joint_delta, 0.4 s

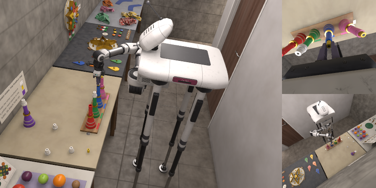R joints 92 104 -71 138 -67 92 -129, 525 -100 245, 0 0 -100, -4 -100 0, 14. Torso joints 664. Base. Camera 197 1242 1301, 0 -77 -63, -99 -10 12

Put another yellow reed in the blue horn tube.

R501495487506487494502486 B500500500
